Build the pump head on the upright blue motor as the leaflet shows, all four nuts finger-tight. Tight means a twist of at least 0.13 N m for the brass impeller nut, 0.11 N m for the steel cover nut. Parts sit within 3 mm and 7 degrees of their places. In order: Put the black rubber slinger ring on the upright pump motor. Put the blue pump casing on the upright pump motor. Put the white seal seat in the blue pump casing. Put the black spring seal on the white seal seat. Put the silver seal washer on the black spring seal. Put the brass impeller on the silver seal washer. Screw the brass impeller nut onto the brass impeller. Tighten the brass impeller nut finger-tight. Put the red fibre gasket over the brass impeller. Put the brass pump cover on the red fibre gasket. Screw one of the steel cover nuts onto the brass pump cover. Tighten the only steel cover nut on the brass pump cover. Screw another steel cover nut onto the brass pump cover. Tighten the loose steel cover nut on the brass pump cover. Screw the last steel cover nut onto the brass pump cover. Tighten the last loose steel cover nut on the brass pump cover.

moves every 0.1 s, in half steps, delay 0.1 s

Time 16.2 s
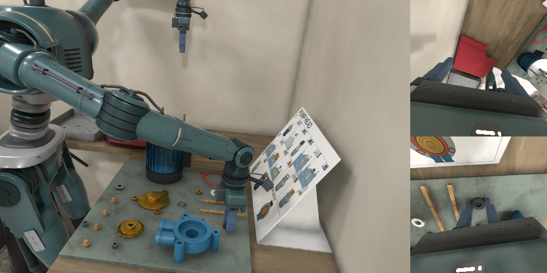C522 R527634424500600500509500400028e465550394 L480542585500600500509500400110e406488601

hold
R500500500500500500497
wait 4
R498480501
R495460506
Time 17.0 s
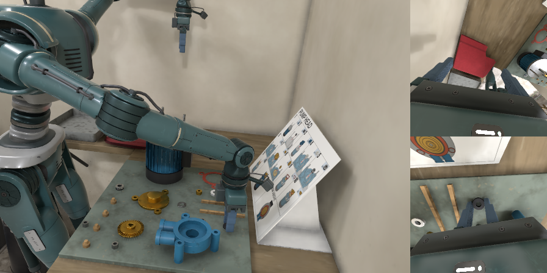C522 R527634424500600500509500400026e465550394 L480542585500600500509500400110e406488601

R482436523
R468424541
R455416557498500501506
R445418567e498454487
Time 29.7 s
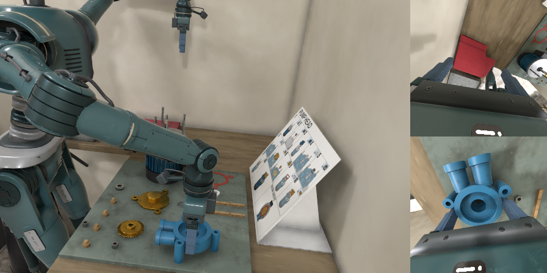C522 R503628403499600500508500600092e447539368 L480542585500600500509500400110e406488601

R498456511
R494424529
R483398552
R479390573e504460502 Le500500500
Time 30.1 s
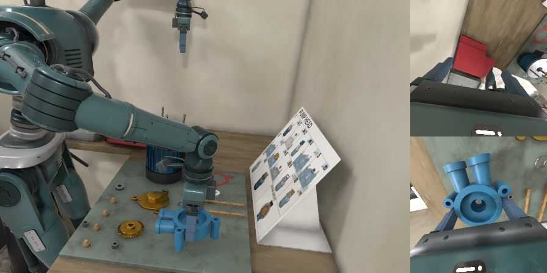C522 R502618407499600500508501600092e446536367 L480542585500600500509500400110e406488601

R477394584e514460512
R473398589e519462519
R473398589e523460525
R472398587e528460532
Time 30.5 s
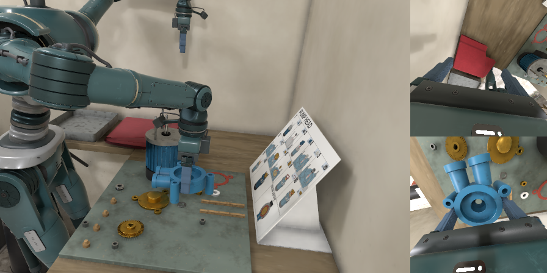C522 R497598424499600499508501600092e448528369 L480542585500600500509500400110e406488601

R473398589e532458536
R472400590500502500500e534454547
R473406592e533452552
R469416600e536454563
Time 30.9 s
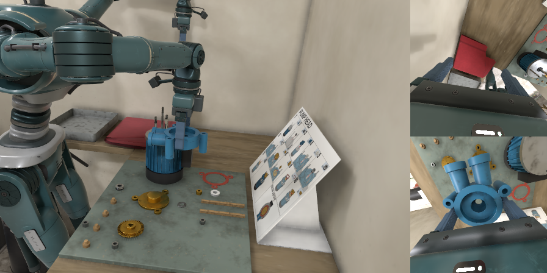C522 R491578443499600499509501600092e454520376 L480542585500600500509500400110e406488601

R468428608e539456573
R464450613e541464586
R463468619e540472595
R463484616e534480594
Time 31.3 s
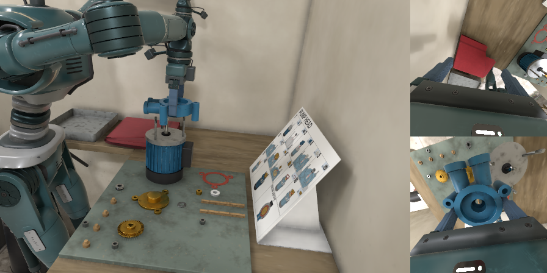C522 R484566465499600499509501600092e463511391 L480542585500600500509500400110e406488601

R467490604e526484590
R473496579e516490570
R482498553e510494547
R491502529e506500528
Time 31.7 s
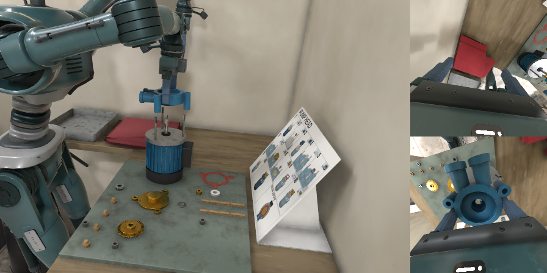C522 R478566485499600499509501600092e468508410 L480542585500600500509500400110e406488601

R496506515e504504512
R499508506e502504506
R500502500e501502502
R499498498
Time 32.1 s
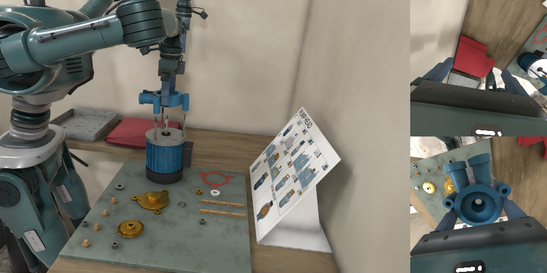C522 R477568488499600500509501600092e470509414 L480542585500600500509500400110e406488601

hold
hold
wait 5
R500492500501502502500
R497492500
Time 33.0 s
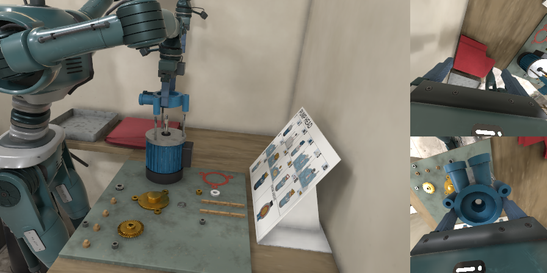C522 R477568488499600500509501600092e470509414 L480542585500600500509500400110e406488601

hold
hold
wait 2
R498498501500500503500
R496502501499500506500
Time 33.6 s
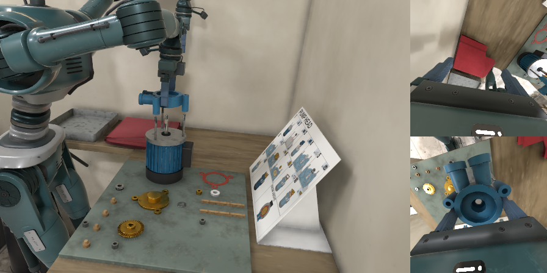C522 R477568488499600500510500599092e470509413 L480542585500600500509500400110e406488601

R496504501
R497504500501500504500
R497504500
R500504500
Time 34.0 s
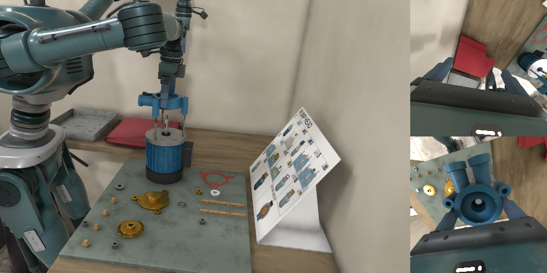C522 R476570488496600500510501600092e470511414 L480542585500600500509500400110e406488601

R498504501
R498504501
hold
hold
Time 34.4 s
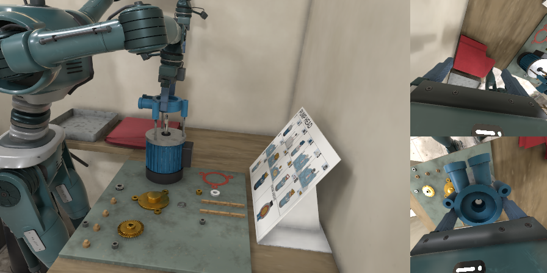C522 R476572488495600500510501599092e471512414 L480542585500600500509500400110e406488601

hold
R498506501
R498522501
R497534500
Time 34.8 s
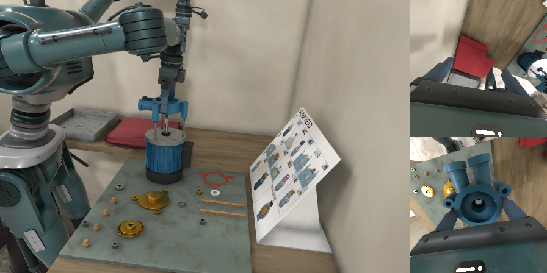C522 R476575488495600500510500599092e471513414 L480542585500600500509500400110e406488601

R497536500
R497536500
R498534501500498500500
R498528501
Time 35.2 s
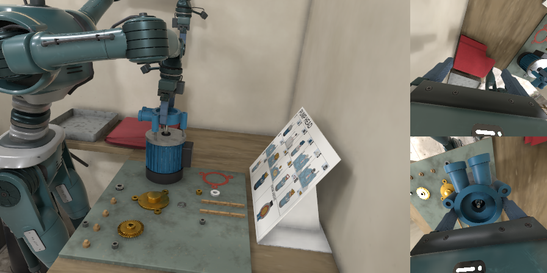C522 R476583488495600500510500599092e472517414 L480542585500600500509500400110e406488601

R497520500
R497514500
R497510500
hold
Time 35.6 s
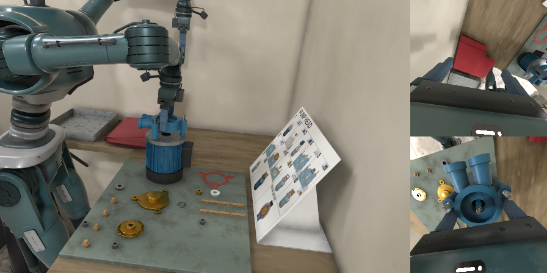C522 R476589488496600500510500600092e472520414 L480542585500600500509500400110e406488601

R498496501
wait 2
R498494501
R498492501
hold
R498498501500500500512
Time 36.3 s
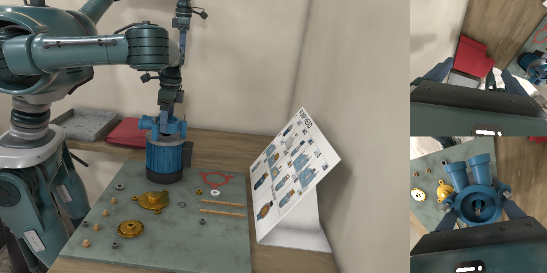C522 R476589488496600500510500600092e472521415 L480542585500600500509500400110e406488601

hold
hold
hold
hold
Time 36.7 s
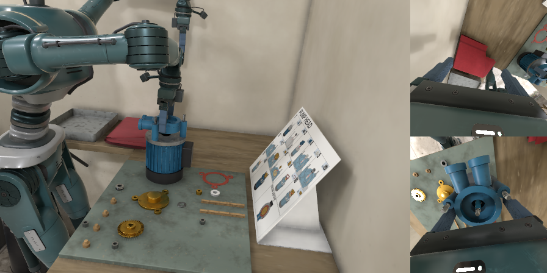C522 R476589488496600500510500600104e472520415 L480542585500600500509500400110e406488601

hold
R499502498
hold
hold
R500480500
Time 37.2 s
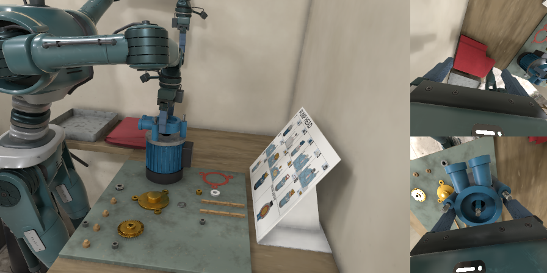C522 R476589488496600500509500600104e472521415 L480542585500600500509500400110e406488601

R502458499500500500460e494472499
R506430498500500500460
R514418492500496500460
R550438473500482500460
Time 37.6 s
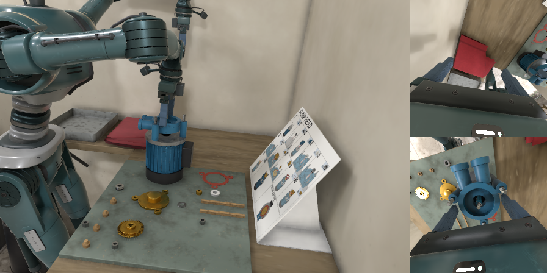C522 R477582488496600500509500600094e471516414 L480542585500600500509500400110e406488601

R585474453499466498460
R605500440499456498500
R605514440500454497500
R599536445500452497500
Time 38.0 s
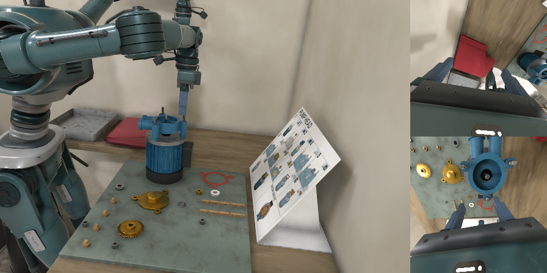C522 R491573480497600499489501599058e470515409 L480542585500600500509500400110e406488601

R589560449500450497500
R574586458500450497500
R558604467502452496500
R545614477502454496500
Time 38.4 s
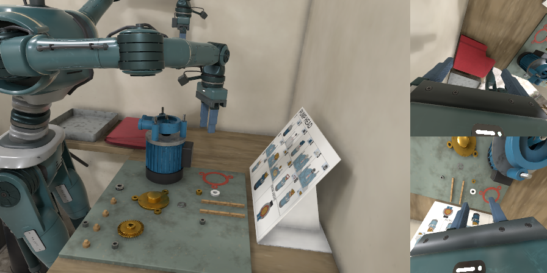C522 R510585469498600499455500589045e471523407 L480542585500600500509500400110e406488601

R536616481502458499500
R526608488502470499500
R517596493500484497500
R509574496500494497500
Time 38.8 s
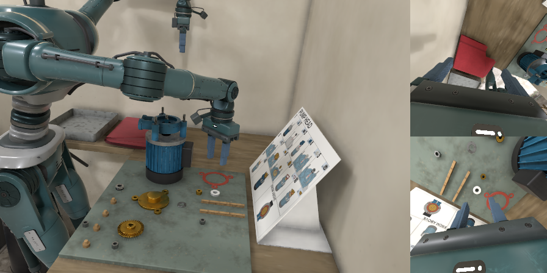C522 R518608465499600500432500573045e472536409 L480542585500600500509500400110e406488601

R502552499e501520512
R500534500
R502522499
R500516500
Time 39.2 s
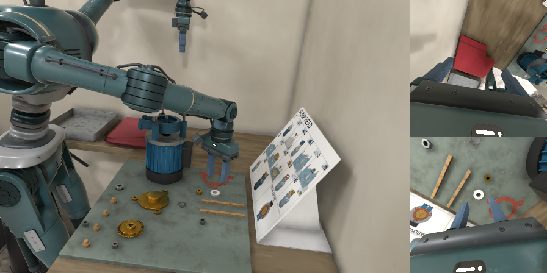C522 R519620464500600500430500571045e472542411 L480542585500600500509500400110e406488601

R500510500
hold
hold
hold
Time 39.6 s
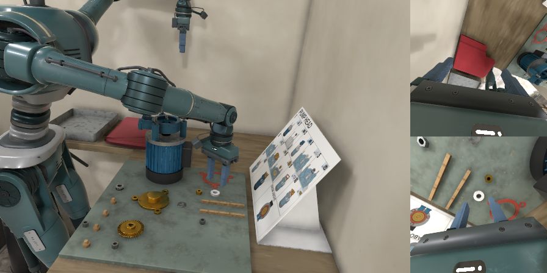C522 R520623464501600500430500572045e472543411 L480542585500600500509500400110e406488601

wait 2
R498516501
R498532501
R498542501500498503500
R500540500
R500534500500500500500
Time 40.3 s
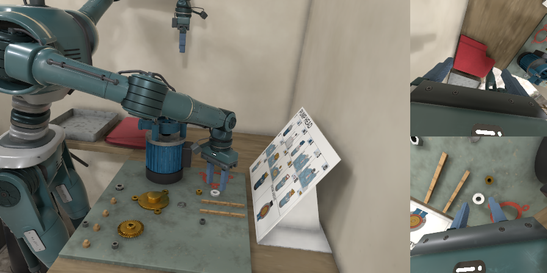C522 R519628464500600500430500571045e472546413 L480542585500600500509500400110e406488601

R500522500
R498510501
R500502500
hold
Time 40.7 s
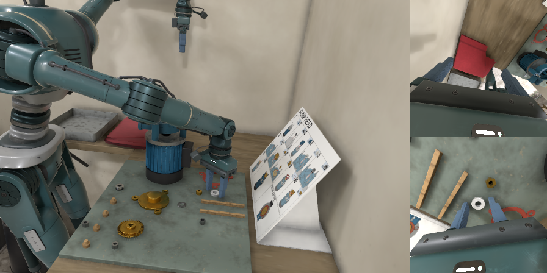C522 R519633464500600500430500571045e471549415 L480542585500600500509500400110e406488601

hold
hold
R500500500500500500480
hold
hold
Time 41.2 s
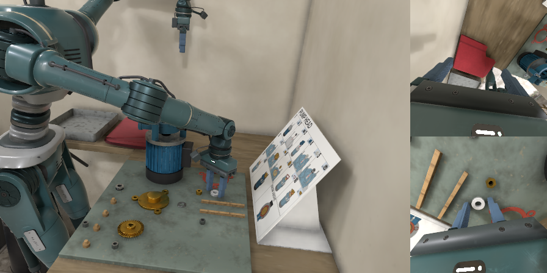C522 R519633464500600500430500571036e471549415 L480542585500600500509500400110e406488601

hold
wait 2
R500482500500500500497
R498460501
R494430505
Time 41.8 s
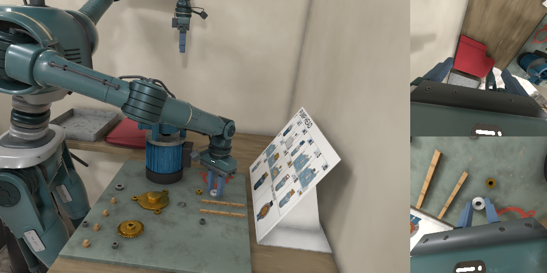C522 R519632464500600500430500571027e471548414 L480542585500600500509500400110e406488601

R486410508
R479392513
R473388514
R472384516
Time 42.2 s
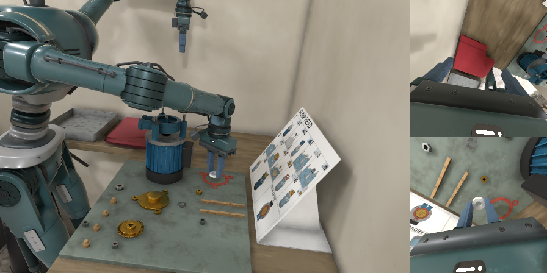C522 R517614466500600500430500571027e472538409 L480542585500600500509500400110e406488601

R472384516
R469384518
R461390521
R444404531e493444500
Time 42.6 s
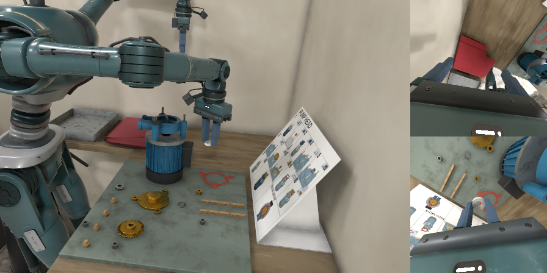C522 R510590469501600500430500571027e471526406 L480542585500600500509500400110e406488601

R426422542e494450509
R409452552e497464517
R403476556
R409492552
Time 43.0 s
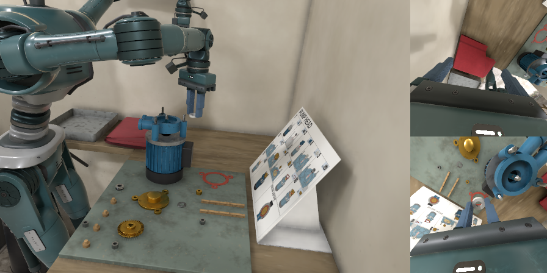C522 R496573477500600500430501571027e470516407 L480542585500600500509500400110e406488601

R422498542
R442506533
R461508521
R479512513
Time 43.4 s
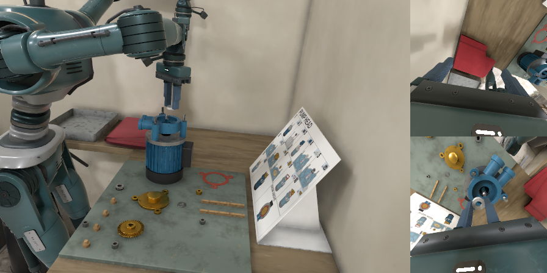C522 R479572486500600499430501571027e471514412 L480542585500600500509500400110e406488601

R492514506
R497514502
R498508501
R500504500
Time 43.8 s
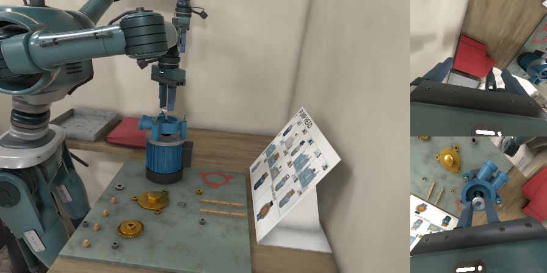C522 R476575488500600500430500571027e471515414 L480542585500600500509500400110e406488601

hold
hold
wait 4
R500502500
R502506499
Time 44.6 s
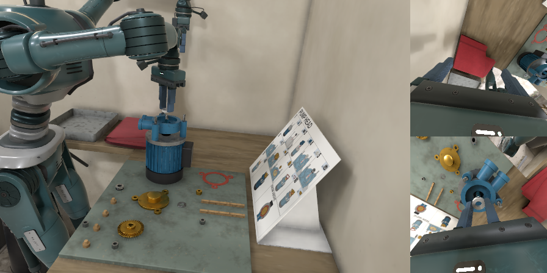C522 R476576488500600500430500571027e471515414 L480542585500600500509500400110e406488601

R502510499
R502510499
R502510499
R502512499
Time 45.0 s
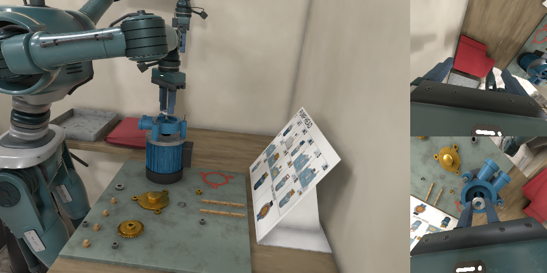C522 R476577488500600500430500571027e471516414 L480542585500600500509500400110e406488601

R500512500
R500512500
R500510500
R500510500
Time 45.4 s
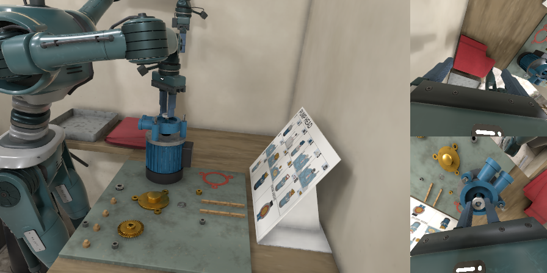C522 R476580488500600500430500571027e472517414 L480542585500600500509500400110e406488601

R498510501
R498510501
R500510500
R500512500
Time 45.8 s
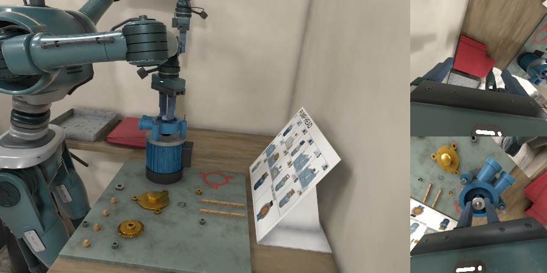C522 R476582488500600500430500571027e472518414 L480542585500600500509500400110e406488601

R500512500
R500510500
R500510500
R500510500
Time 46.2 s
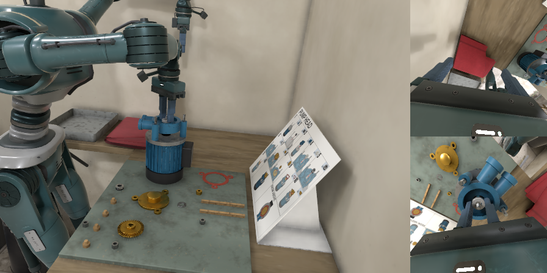C522 R476584488500600500430500571027e472519414 L480542585500600500509500400110e406488601

R500508500
R500504500
hold
hold
R500500500500500500510
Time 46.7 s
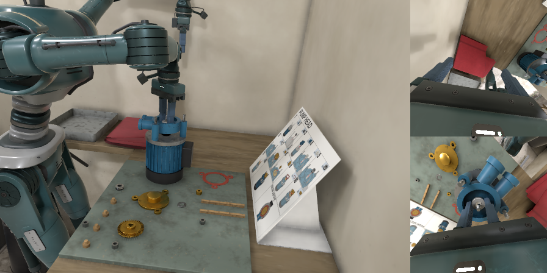C522 R476586488500600500430500571027e472520414 L480542585500600500509500400110e406488601

hold
hold
hold
hold
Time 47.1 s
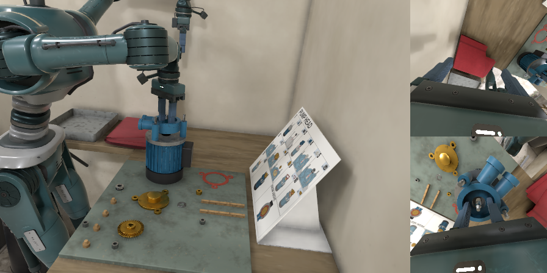C522 R476586488500600500430500571037e472520414 L480542585500600500509500400110e406488601

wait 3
R500482500
R499460498
R495432496
R483418487500502500503
R457430465500512500500e481454464
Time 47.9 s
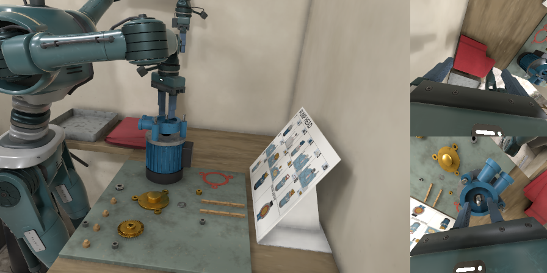C522 R476578488500600500430500571037e471517413 L480542585500600500509500400110e406488601

R427458442498522501500
R414494429498528501500
R412522428500530500500
R425560438501530502500
